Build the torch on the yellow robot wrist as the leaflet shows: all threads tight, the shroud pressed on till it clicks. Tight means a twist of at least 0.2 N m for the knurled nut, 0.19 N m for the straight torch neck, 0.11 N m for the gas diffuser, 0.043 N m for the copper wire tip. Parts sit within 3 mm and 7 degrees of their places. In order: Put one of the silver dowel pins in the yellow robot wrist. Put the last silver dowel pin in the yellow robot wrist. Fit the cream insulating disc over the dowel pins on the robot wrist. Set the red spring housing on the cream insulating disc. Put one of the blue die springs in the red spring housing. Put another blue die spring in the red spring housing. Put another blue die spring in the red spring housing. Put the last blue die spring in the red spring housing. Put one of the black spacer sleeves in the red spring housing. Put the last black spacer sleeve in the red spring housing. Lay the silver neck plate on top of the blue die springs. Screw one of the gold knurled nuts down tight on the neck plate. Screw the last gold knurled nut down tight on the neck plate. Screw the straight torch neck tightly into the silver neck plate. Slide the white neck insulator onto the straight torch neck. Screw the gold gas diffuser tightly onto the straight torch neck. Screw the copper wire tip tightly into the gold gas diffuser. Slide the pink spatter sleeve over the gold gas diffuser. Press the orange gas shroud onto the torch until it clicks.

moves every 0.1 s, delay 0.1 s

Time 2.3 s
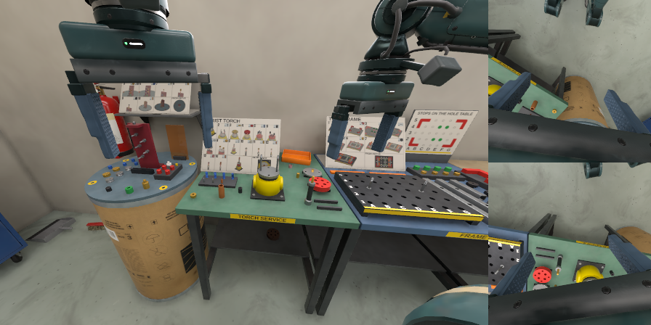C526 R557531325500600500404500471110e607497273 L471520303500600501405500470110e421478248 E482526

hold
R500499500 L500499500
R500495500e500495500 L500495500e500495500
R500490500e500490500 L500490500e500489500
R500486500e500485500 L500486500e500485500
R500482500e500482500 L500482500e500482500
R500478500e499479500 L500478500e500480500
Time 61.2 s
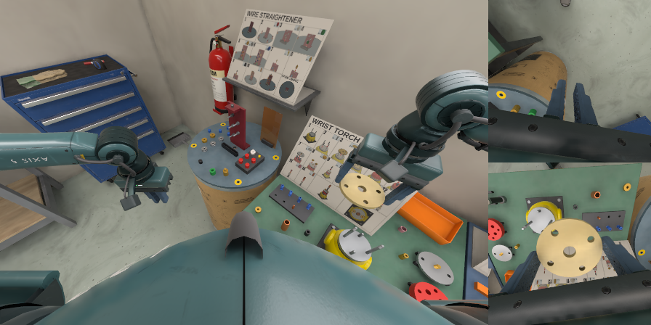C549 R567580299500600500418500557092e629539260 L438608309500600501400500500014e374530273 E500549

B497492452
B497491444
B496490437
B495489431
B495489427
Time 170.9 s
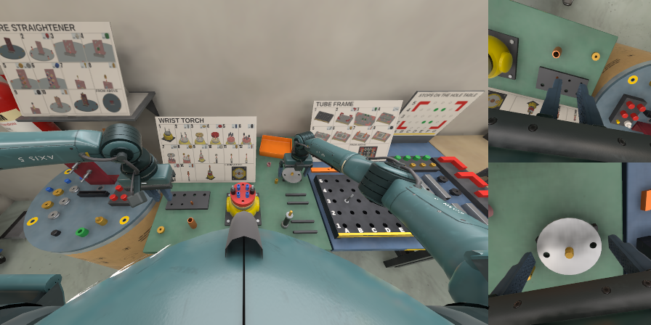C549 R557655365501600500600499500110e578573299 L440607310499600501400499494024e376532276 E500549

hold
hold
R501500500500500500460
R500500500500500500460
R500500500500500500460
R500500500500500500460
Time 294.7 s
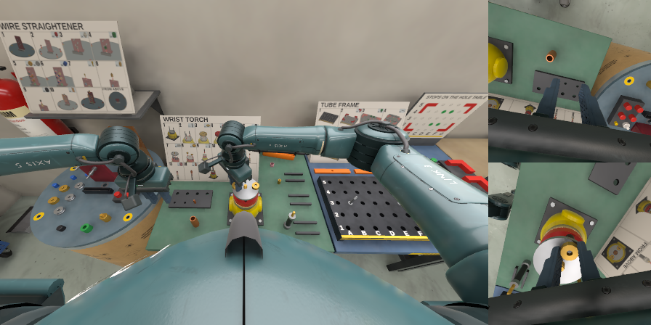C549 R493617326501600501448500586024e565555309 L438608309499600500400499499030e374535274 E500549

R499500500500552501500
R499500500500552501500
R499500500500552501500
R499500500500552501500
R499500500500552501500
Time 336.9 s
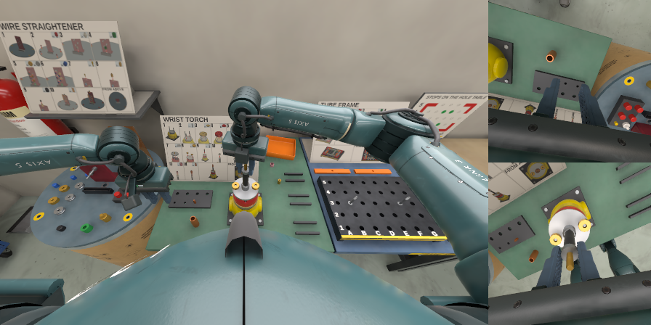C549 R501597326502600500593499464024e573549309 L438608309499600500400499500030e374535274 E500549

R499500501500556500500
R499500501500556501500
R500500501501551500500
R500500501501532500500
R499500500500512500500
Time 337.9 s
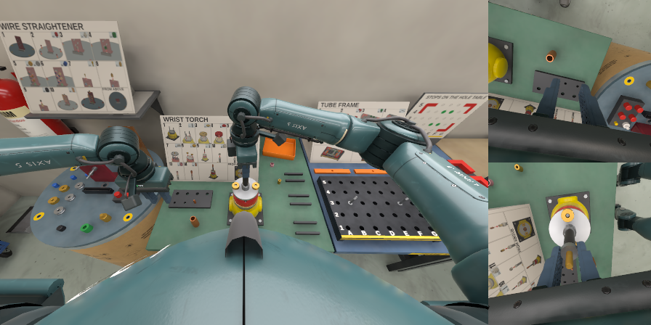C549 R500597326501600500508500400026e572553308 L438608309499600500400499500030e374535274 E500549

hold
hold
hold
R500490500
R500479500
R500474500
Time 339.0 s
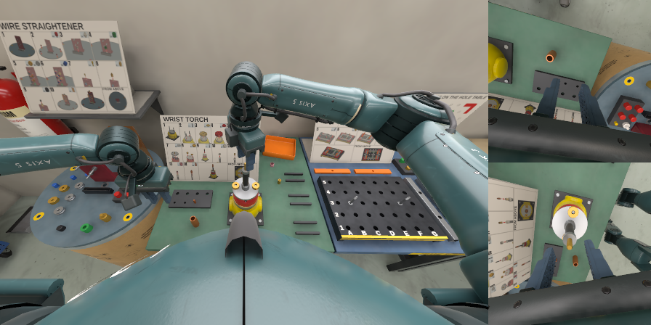C549 R500586326501600501550500414044e573541310 L438608309499600500400499500030e374535274 E500549

R500499500499445500500
R500500500500445500500
R500500500500446500500
R500500500500446500500
R500500501500445500500
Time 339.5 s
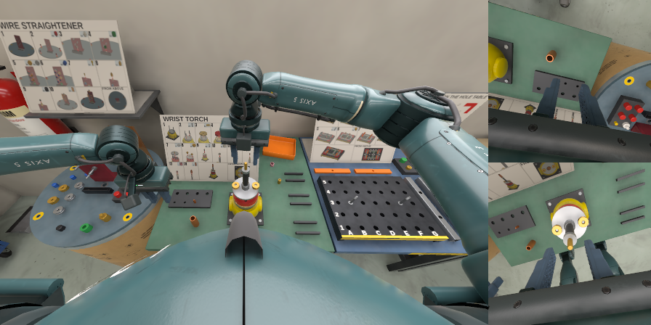C549 R501585326501600500600499500044e573540310 L438607309499600500400499500030e374535274 E500549

R500500500499445500500
R500500500499446500500
R502499499500448500500
R514494495500461500500
R526488490500475500500
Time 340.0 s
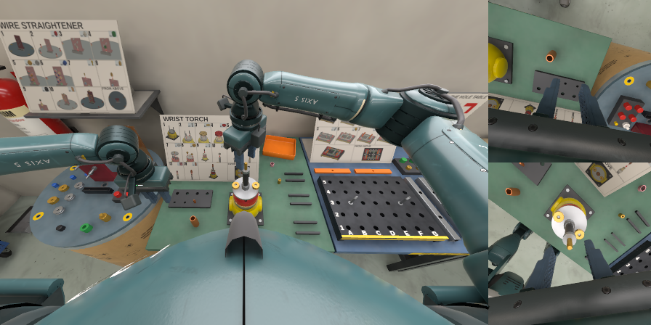C549 R502585325501600500554499584044e574539310 L438608309499600500400499499030e374535274 E500549

R533487487500481500500
R535490487500483500500
R534492487499483500500
R534493487499483500500
R535493487499483499500
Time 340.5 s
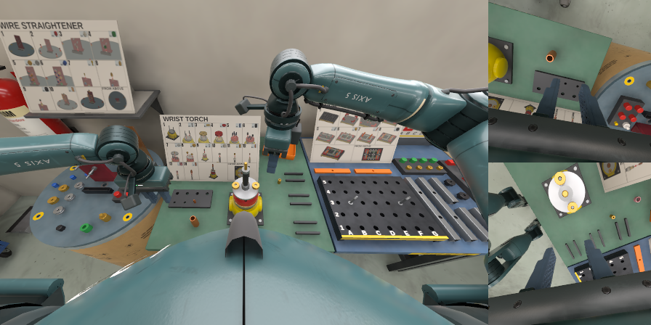C549 R520579318501600500520499598044e590537304 L438608309499600500400499500030e374535274 E500549

R535493486500482499500
R534493486500482500500
R534493487499483500500
R535493487499483499500
R535493487500483499500
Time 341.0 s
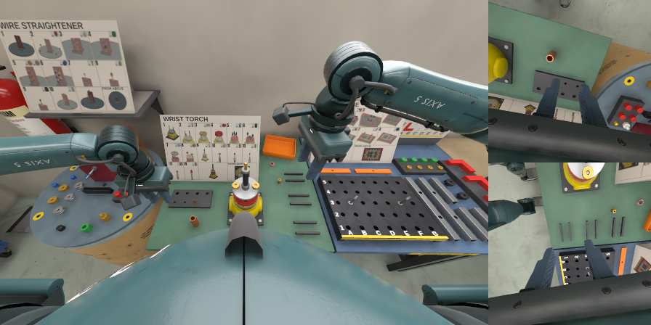C549 R539575311501600500486500599044e608536292 L438607309499600500400499500030e374535274 E500549

R534493487500482500500
R534492487499482500500e526496468
R535493487499483499500e524494465
R534493487500483499500
R532493487500483500500
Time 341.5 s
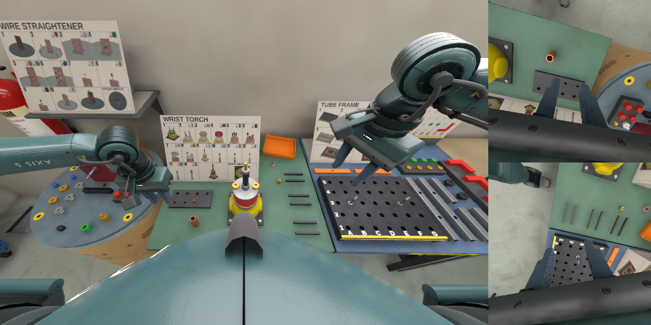C549 R558571303501600500454500589044e623535274 L438608309499600500400499500030e374535274 E500549

R529494489499485500500
R517497493499491499500
R505499498
hold
hold
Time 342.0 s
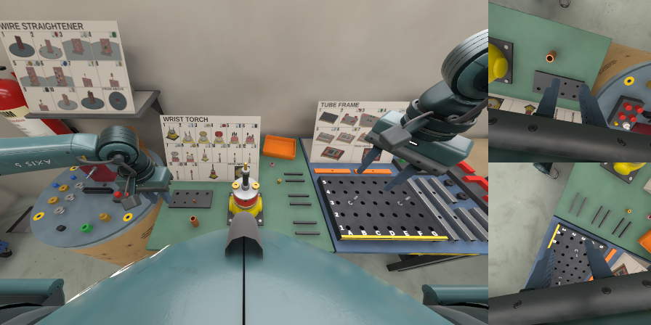C549 R568569299501600500439501579044e629535261 L438608309499600500400499499030e374535274 E500549

B500500501
B500500506
B499499516
B498498528
B498497539
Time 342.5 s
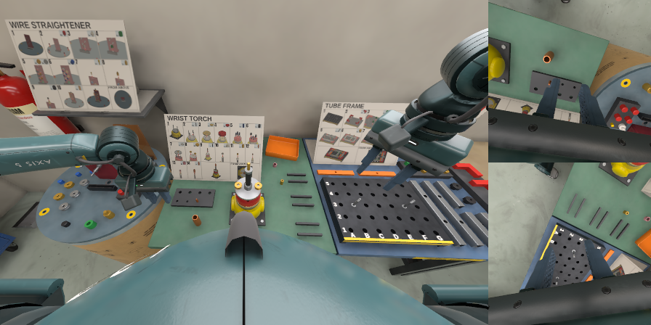C549 R568569299501600500439501579044e629534260 L438608309499600500400499500030e375535275 E500549

B498497548
B497496557
B497495564
B497495569
B496495574
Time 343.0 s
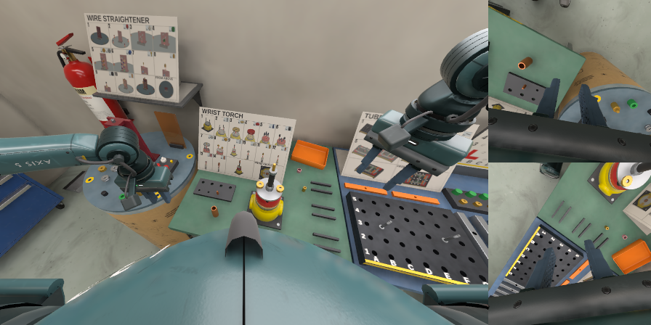C549 R568569299501600500439501579044e630535258 L438608309499600500400499499030e375535278 E500549

B496495576
B496495576
B496495575
B497495572
B497495567
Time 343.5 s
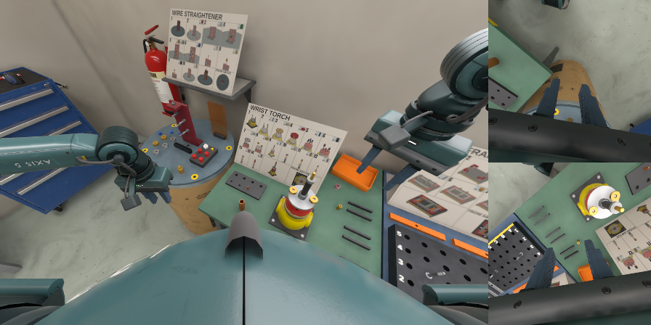C549 R568569299501600500439501579044e630535258 L438608309499600500400499500030e375535278 E500549

B497496561
B497496553
B498497544
B498498534
B499499523
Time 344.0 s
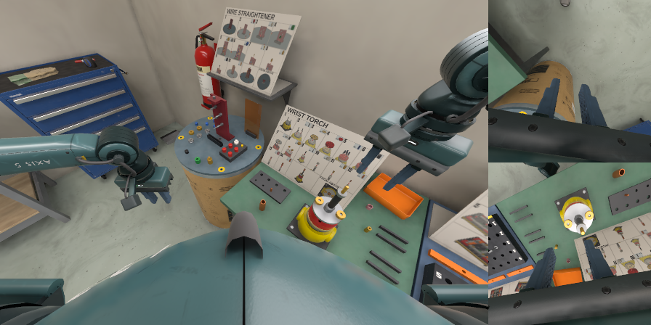C549 R568569299501600500439501579044e629535260 L438608309499600500400499500030e375535276 E500549

B499499511
B500499506
B499499511
B498499522
B498499534
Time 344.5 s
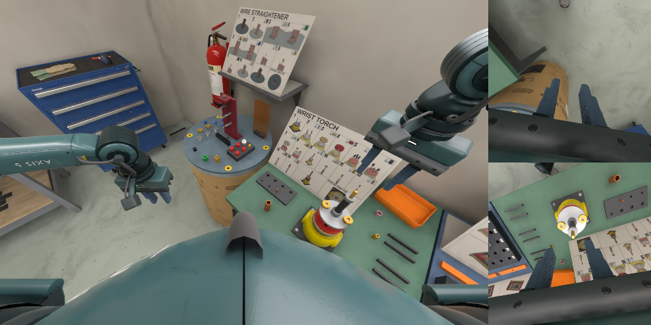C549 R568569299501600500439501579044e629534260 L438608309499600500400499500030e374535275 E500549

B497499545
B496498554
B496497562
B495497568
B495497572
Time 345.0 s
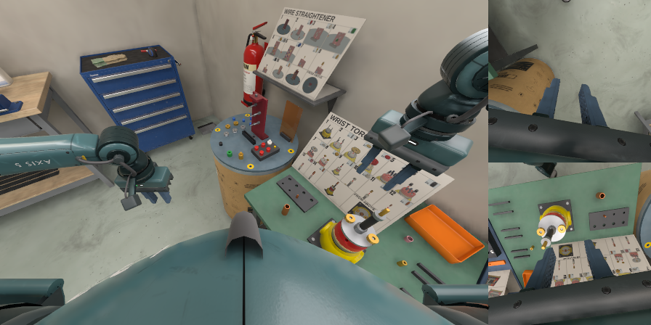C549 R568569299501600500439501579044e630535258 L438608309499600500400499499030e375535278 E500549

B495496575
B495496576
B495497576
B495497573
B495497569
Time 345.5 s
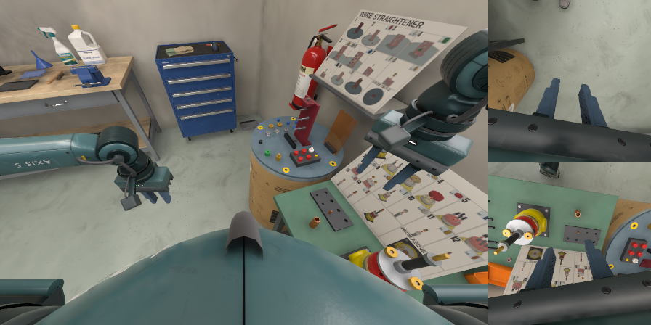C549 R568569299501600500439501579044e630535258 L438608309499600500400499500030e375535278 E500549

B496497564
B496497556
B497498547
B497499538
B498499528
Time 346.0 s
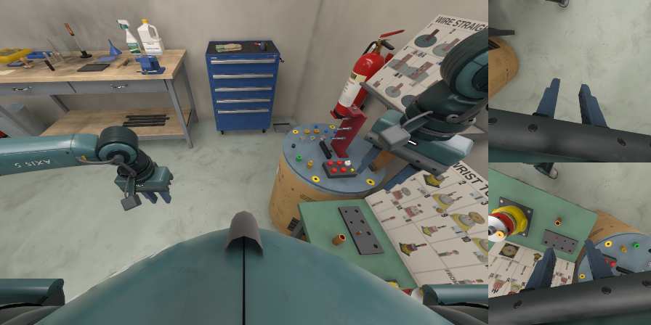C549 R568569299501600500439501579044e629535260 L438608309499600500400499500030e375535276 E500549

B499499516
B500498505
B500493500
B500486499
B500479500
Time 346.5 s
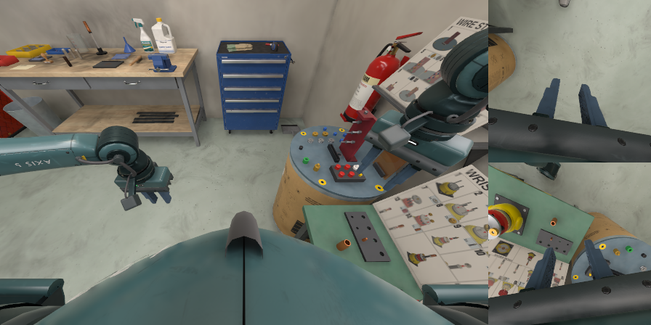C549 R568569299502600500439501579044e629534261 L439608309500600500400500500030e374535274 E500549

B500476500
B500478500
B500485500
hold
hold
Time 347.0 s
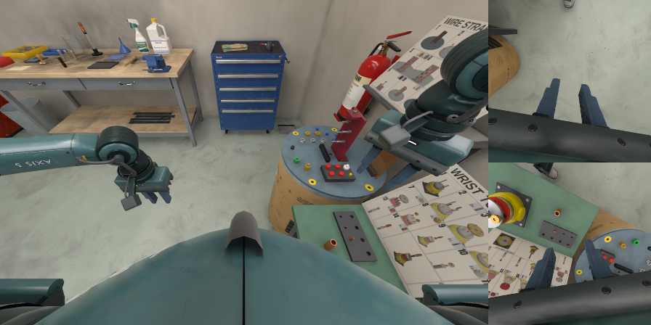C549 R568569299501600500439501579044e628534261 L438608309499600500400499499030e373535274 E500549

R501500499500501500500 B500500500
R514501492500508500500
R529503485500515500500
R533504482500518500500
R532503481500518500500
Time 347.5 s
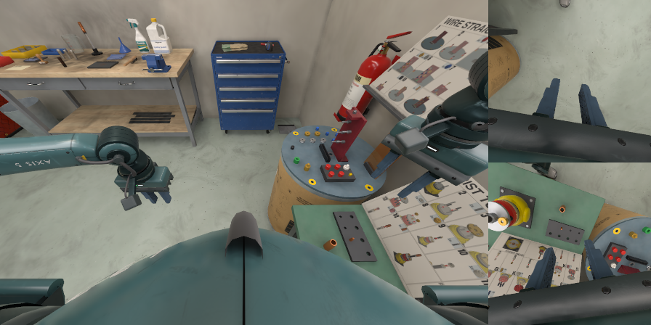C549 R576570295501600500452501588044e631534252 L438608309499600500400499500030e374535274 E500549

R533503482500518500500
R534503482500518500500
R533503482500518500500
R533504481500518499500
R533504482500518499500e492498458
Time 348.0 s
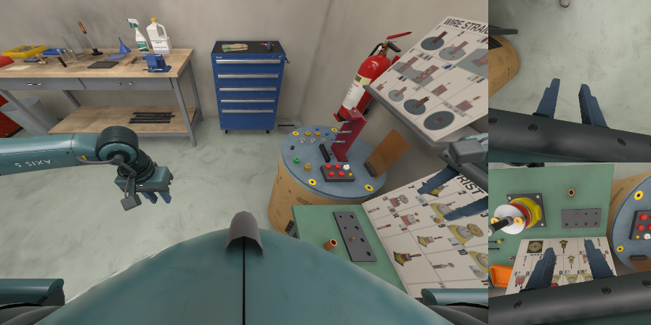C549 R595572285501600500485500599044e633533224 L438608309499600500400499500030e374535274 E500549

R533503482500518500500e490500462
R533503482500518500500e489501464
R533503482501518500500
R533503482500518499500
R533503482500518499500
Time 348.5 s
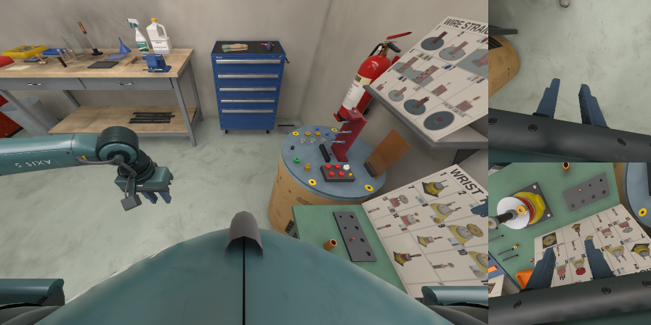C549 R613574274501600500520499598044e627532203 L438608309499600500400499500030e374535274 E500549

R533504482500518500500
R533503482500518500500
R533503482500518500500e490501484
R533503482500518500500
R533503482500518499500
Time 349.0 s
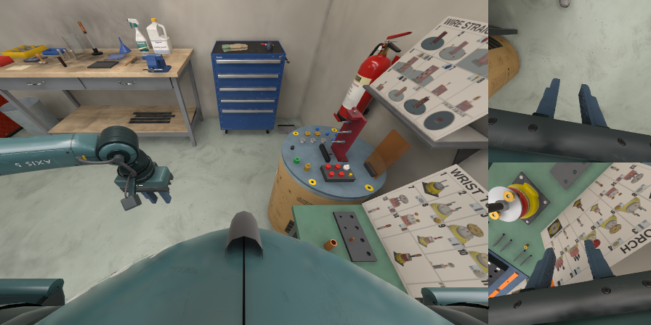C549 R631575264501600500553500585044e620531191 L438608309499600500400499500030e374535274 E500549

R533503482500518499500
R533503482500518500500
R534504482500518500500e497501496
R534504482500518499500e498503497
R533503482500518499500e498501497
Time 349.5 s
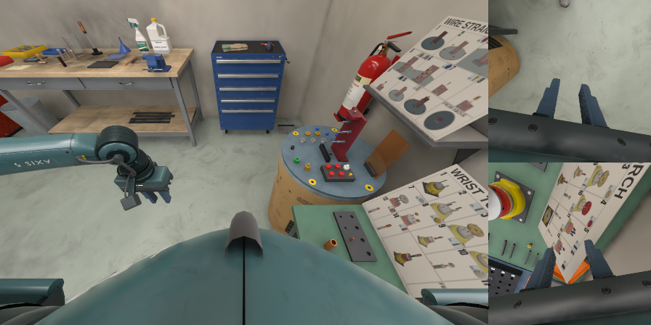C549 R650577253501600500579500562044e617530186 L438608309499600500400499500030e374535274 E500549

R533503482501518500500
R533503482500518500500
R533503482500518499500
R533503483500518499500e504502505
R533504482500518500500e506502508
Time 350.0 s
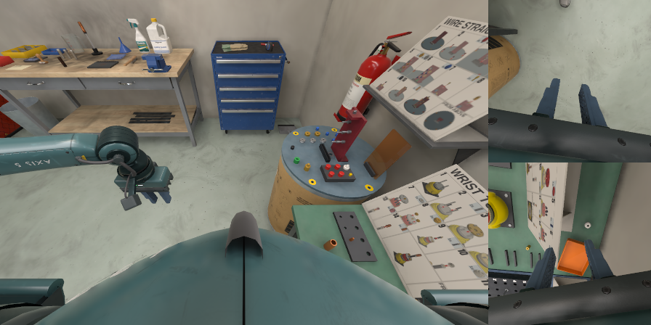C549 R668579243501600500595499531044e617530187 L438608309499600500400499500030e374535274 E500549

R533504482500517500500e506500509
R531503483500516499500e506501509
R527502486500515499500e507501510
R516502492500509500500
R506501497500503500500
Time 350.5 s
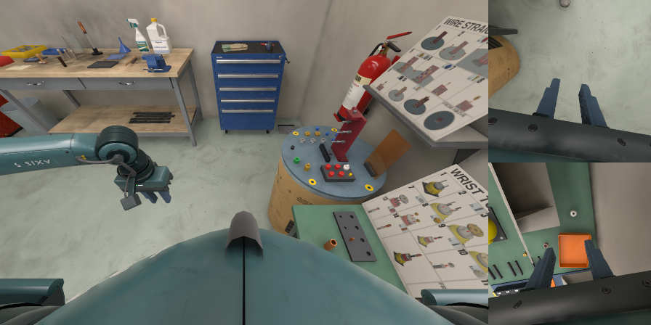C549 R685581234501600500600499500044e621531192 L438608309499600500400499500030e374535274 E500549

hold
hold
hold
Re499490500
Re498478501
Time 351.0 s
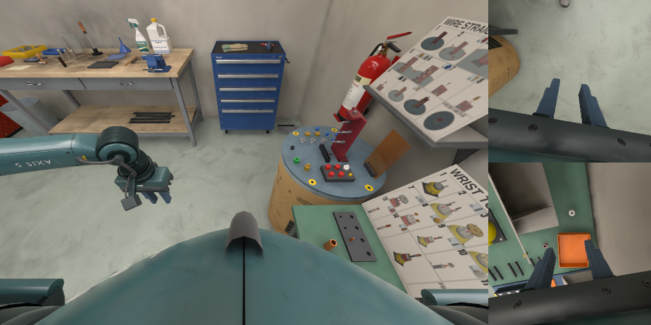C549 R685581234501600500600499499044e621531193 L438608309499600500400499500030e374535274 E500549

Re498471504
Re497472505
R500499501e498473508
Re498475509
R500500500e498477510
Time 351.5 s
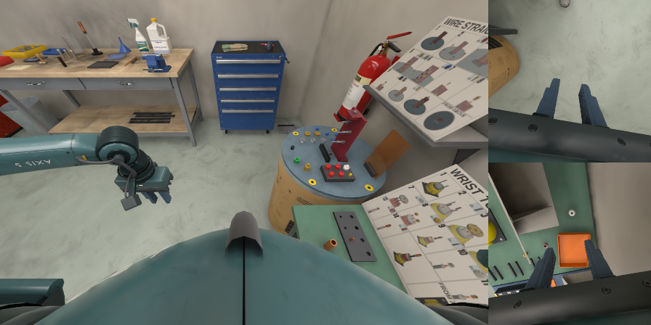C549 R685581234501600500600499499044e621516196 L438608309499600500400499500030e374535274 E500549

Re498477512
Re498477514
Re497478515
Re498480517
Re498482518
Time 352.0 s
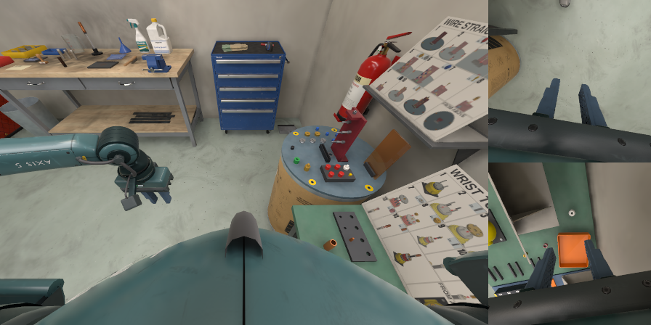C549 R685581234501600500600499500044e620504203 L438608309499600500400499500030e374535274 E500549

Re498483518
R500500501e498485519
R500500501e498486521
Re499488521
Re499489521
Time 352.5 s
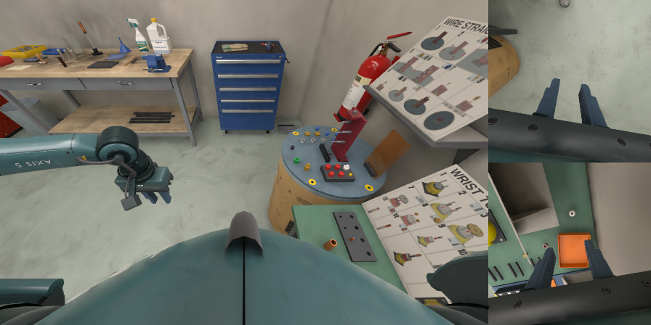C549 R685581234501600500600499499044e619495214 L438608309499600500400499500030e374535274 E500549

Re499493516
hold
hold
hold
R500504500e500503500 L500503500e500503500
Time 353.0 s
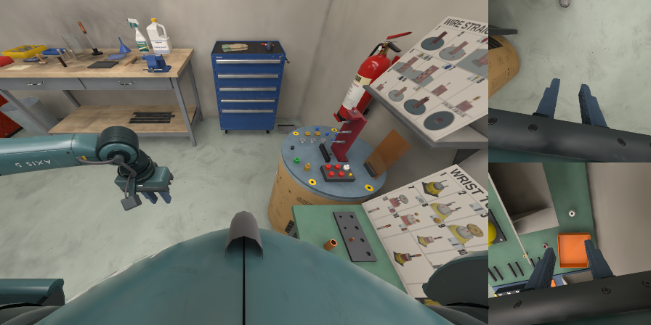C549 R685581234501600500600499499044e619492220 L438608309499600500400499500030e374535274 E500549

R500511500e500510500 L500511500e500511500
R500518500e500517500 L500519500e500517500
R500522500e500520500 L500522500e500520501
R500522500e500520500 L500522500e500520501
R500519500e499519500 L500518500e500519500
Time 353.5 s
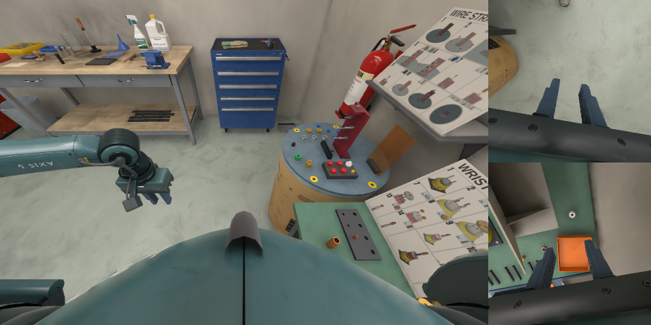C549 R685582234501600500600499499044e619491220 L438609309499600500400499499030e374534274 E500549

R500511500e498514500 L500510500e500515499
hold
L500500500
hold
hold
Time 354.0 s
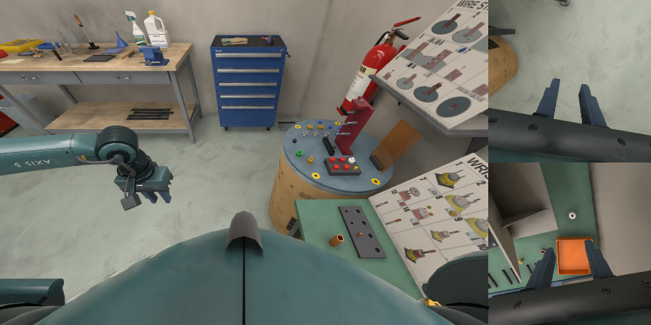C549 R685581234501600500600499499044e619492220 L438608309499600500400499500030e374535274 E500549

hold
R500519500
R500538500
R501546499
R501545499500500499500
